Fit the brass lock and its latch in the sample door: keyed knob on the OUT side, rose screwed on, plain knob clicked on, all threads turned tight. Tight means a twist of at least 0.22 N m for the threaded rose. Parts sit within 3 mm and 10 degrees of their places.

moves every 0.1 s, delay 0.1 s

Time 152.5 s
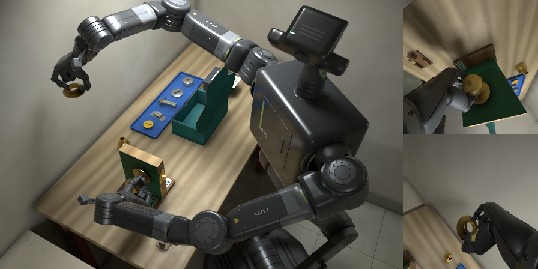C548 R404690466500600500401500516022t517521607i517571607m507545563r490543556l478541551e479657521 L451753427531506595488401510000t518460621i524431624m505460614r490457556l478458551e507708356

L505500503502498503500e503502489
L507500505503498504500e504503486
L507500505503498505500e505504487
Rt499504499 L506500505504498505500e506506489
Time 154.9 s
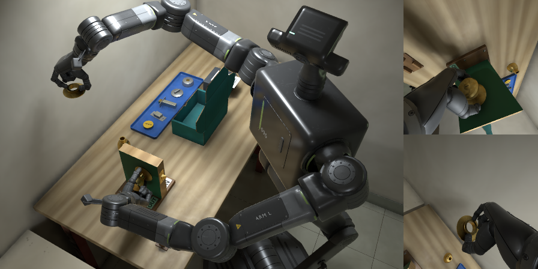C548 R404690466500600500401500516022t516521607i517571607m507545563r490543556l478541551e479657521 L450754430526503597497400504053t515486624i524414625m506422625r490460564l479461558e508710352

Li500505500r500500502
Li500505500m500501500
Lt500495500m500506500
Li500505500
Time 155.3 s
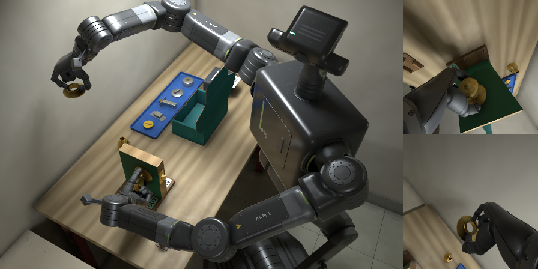C548 R404690466500600500401500516022t516521607i517571607m507545563r490543556l478541551e479657521 L450754430526503597497400504048t515484625i524420626m507423626r490460566l479461559e508710352

Li500505500m500506500
Lt500496500i500506500m500506500
Lt500496500i500506500m500506500
Lt500496500i500506500m500506500
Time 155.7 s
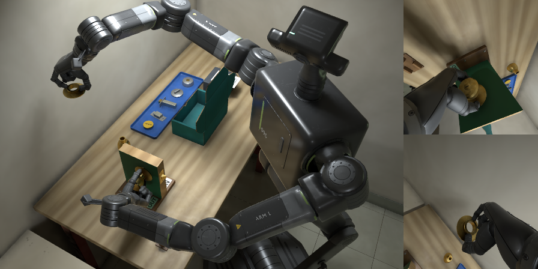C548 R404690466500600500401500516022t516521607i517571607m507545563r490543556l478541551e479657521 L450754430525503597497400504036t515479625i524426626m507430626r490460566l479461559e508710352

Lt500496500i500501500m500506500
Lt500495500m499506500
Lt500495500m499506500
Lt499495500m500507500
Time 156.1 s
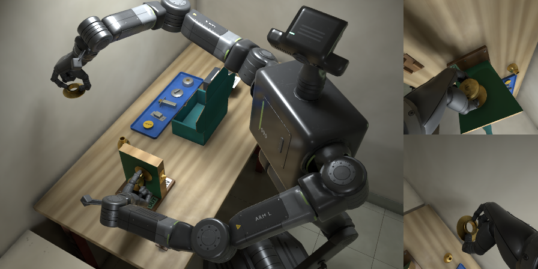C548 R404690466500600500401500516022t516521607i517571607m507545563r490543556l478541551e479657521 L450754430525503597497400504028t516474625i524427626m506434626r490460566l479461559e508710352

Lt499499499i500502499m500502499
Lt500490497i499507498m500506497r500500499l500500499
Lt502481494i499511498m499510495r500500497l500500497
Lt503475491i498514497m499514494
Rt501504498i500495499 Lt503477492r500500497l501499497
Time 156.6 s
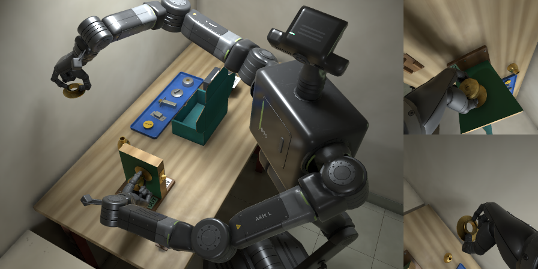C548 R404690466500600500401500516022t516521607i517571607m507545563r490543556l478541551e479657521 L450754430526503597497400504022t515470624i524429625m506436625r490460564l478461557e508710352

Lr500500497l501499498
Ll501499498
Lr500500497l500500498
hold
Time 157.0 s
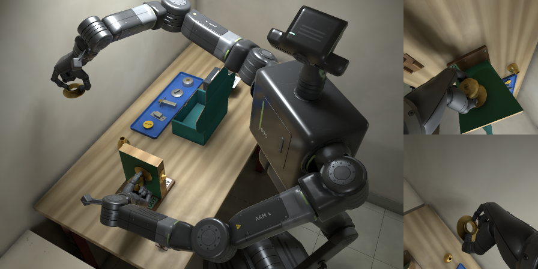C548 R404690466500600500401500516022t517522607i517571608m507545563r490543556l478541551e479657521 L450754430526503597497400504021t514469623i523430625m506437624r490460561l479460554e508710352

Lr500499497l500500498
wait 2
L502498501t504479493r500499498l500499498
L503498502
L503498504e499497501
